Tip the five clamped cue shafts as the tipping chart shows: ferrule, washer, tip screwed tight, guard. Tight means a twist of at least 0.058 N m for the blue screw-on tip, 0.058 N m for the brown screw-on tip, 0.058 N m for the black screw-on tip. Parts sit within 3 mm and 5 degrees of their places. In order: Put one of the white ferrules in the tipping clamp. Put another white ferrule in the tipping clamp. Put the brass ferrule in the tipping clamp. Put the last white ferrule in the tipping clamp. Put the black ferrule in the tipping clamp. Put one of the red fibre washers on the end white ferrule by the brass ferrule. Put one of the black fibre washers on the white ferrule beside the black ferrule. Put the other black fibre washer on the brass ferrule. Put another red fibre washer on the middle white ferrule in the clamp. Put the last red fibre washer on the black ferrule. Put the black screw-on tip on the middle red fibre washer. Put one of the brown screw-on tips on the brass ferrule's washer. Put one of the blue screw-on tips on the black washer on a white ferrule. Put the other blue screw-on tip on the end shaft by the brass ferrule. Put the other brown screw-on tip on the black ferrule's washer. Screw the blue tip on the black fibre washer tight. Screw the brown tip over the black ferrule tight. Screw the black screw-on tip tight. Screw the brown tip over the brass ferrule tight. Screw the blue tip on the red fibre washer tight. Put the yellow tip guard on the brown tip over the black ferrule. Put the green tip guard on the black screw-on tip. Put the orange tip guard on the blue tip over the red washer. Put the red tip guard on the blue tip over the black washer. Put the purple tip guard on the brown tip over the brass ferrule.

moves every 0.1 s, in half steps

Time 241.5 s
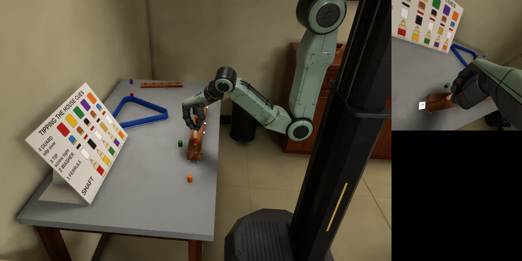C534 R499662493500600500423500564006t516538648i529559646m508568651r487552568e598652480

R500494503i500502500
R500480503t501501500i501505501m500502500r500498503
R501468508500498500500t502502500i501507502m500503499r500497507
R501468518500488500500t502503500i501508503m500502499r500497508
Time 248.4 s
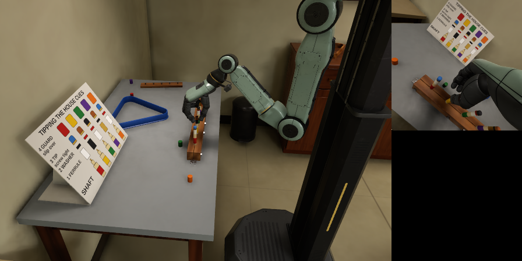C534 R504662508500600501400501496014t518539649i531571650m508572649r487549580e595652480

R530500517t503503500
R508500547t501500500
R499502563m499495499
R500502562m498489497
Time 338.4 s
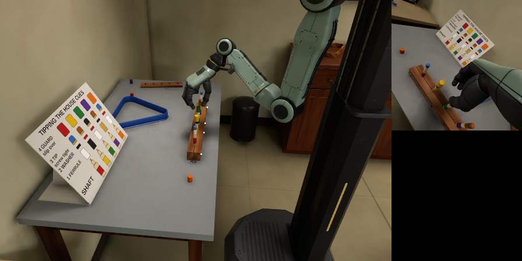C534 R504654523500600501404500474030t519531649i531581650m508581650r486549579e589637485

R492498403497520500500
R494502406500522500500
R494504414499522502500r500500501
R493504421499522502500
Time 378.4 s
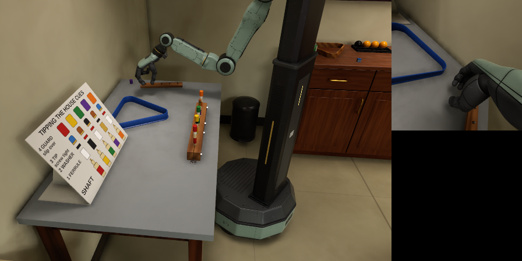C534 R431674629501600499400501496030t519532648i531580650m508581649r486548580e542644618

R444508583502528501500
R443506582502526501500
R441506581502526501500
R438506579503526502500
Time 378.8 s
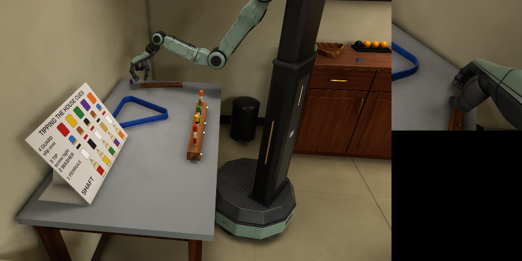C534 R419676647501600499401501516030t519532648i531580650m508581649r486548580e531638624

R435506576503526502500
R435508576502526501500
R436512575500524503500
R446514564502520504500
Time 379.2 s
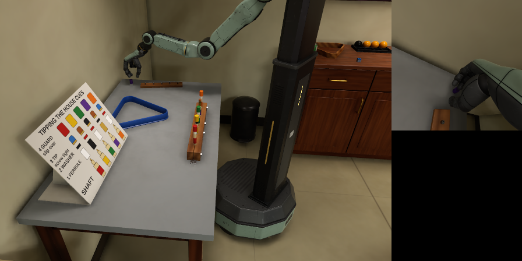C534 R405679664501600499406501534030t519532648i531581650m508581649r486548580e517627631

R459514549503514502500
R470514530503508502500
R481514516
R490512507
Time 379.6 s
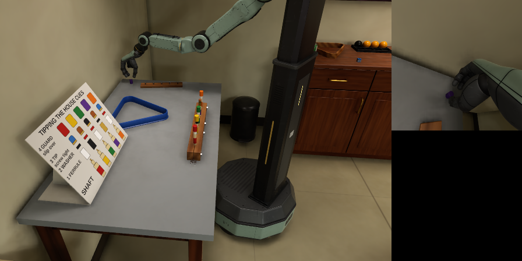C534 R399682670501600500408501539030t519532648i531581650m508581649r486548580e510619635

R496508502
hold
hold
hold
R500500500
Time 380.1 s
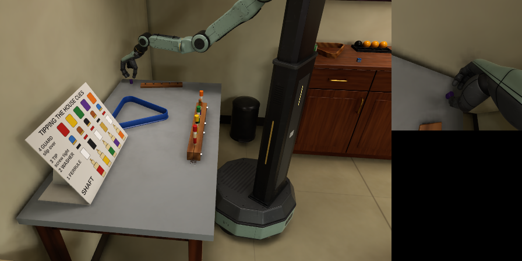C534 R399683670500600500408500539030t519532648i531581650m508581649r486548580e510619635

R500504500
R502522501
R502538501
R502534501
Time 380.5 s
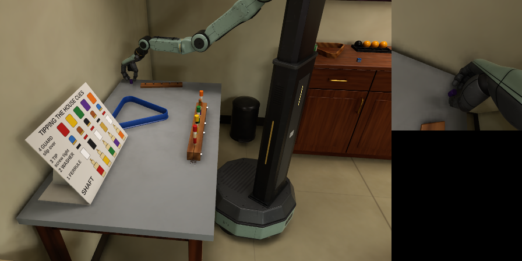C534 R399689671500600500408500539030t519532648i531581650m508581649r486548580e509618635

R499518502
R500508500
R500504500
R500502500
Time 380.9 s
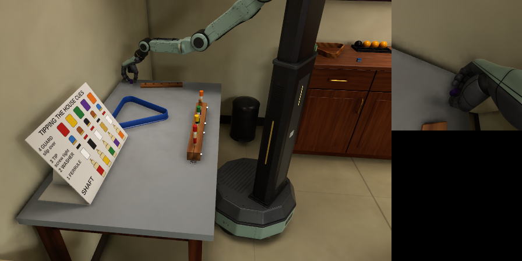C534 R399691671500600500408500539030t519532648i531581650m508581649r486548580e509618635

R500500500
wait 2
Ri500499500m500499500
Rt500504500i500496500m500496500
hold
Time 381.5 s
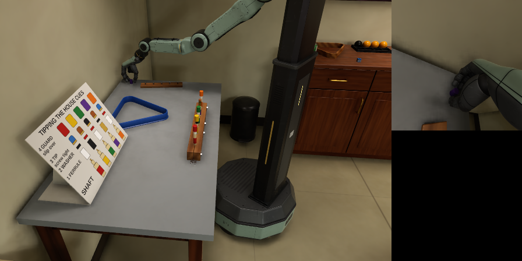C534 R399691671500600500408500539028t519532648i531579650m508580649r486548580e509618635

Ri500496500m500496500
Rt500503500i500496500m500496500
Ri500496500m500496500
Rt500503500i500496500m500496500
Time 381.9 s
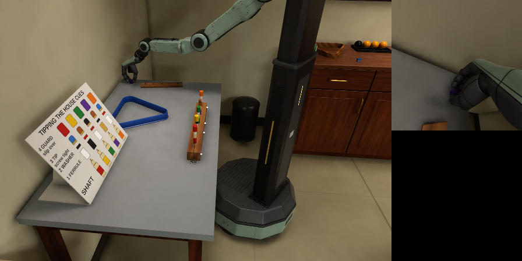C534 R399691671500600500408500539018t520537648i531574650m508574649r486548580e509618635

Rt500503500i500496500m500496500
Rt500503500i500496500m500496500
Rt500503500i500495500m500496500
Rt500499500i500499500m500496500
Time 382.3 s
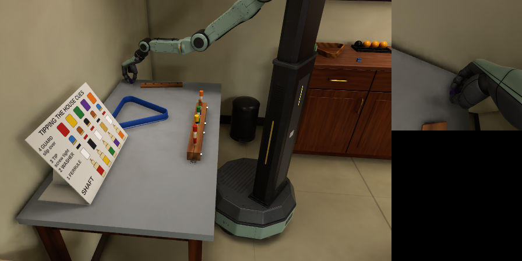C534 R399691671500600500408500539012t520539649i531570650m508570650r486548580e509618635

Rt500502500m500500499
Rt500506498i499498499m500499499r500500498
Rt501510498i499496499m500498499r500500496
Rt501507498i499497499m500498499
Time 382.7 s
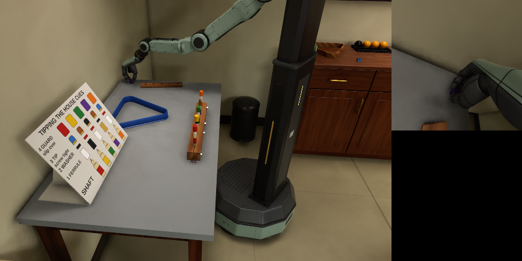C534 R399691671500600500408500539010t520540648i531570650m508570650r486548578e509618635

Ri499496499m500497499r500500496
Rr500500497
Rr500500497
Rr500501497
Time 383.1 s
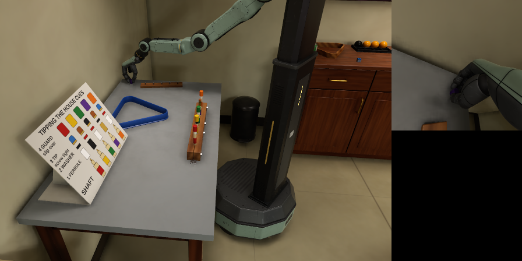C534 R399691671500600500408500539010t520540648i531569650m508570650r486548573e509618635

R501498498t500507498r500501497
R507484493m500497498r500501497
R515472483i499495498r500501497
R530468470500494500500m500496498
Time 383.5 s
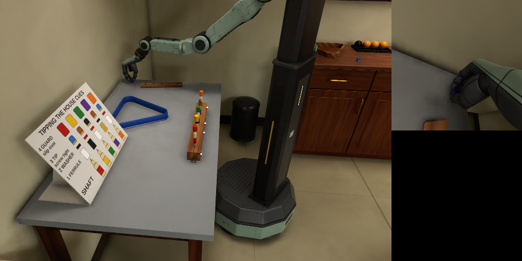C534 R401687669500600500408500539010t520540648i530569650m508570649r486550569e512621634

R542470456498484499500t501509498r500501498
R553476444498478499500r500502499
R559478436498474499500
R566482429500470497500
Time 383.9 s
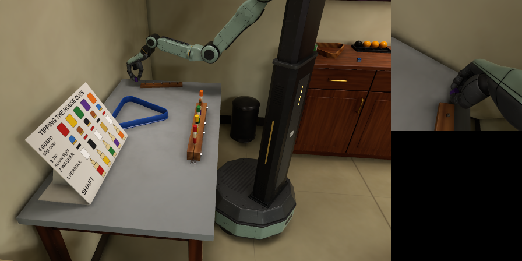C534 R412681658499600500403499525009t520540648i530569650m508569649r486552567e524633628

R569482426500468497500
R571484423498468499500
R571484423498468499500
R571484423497470498500
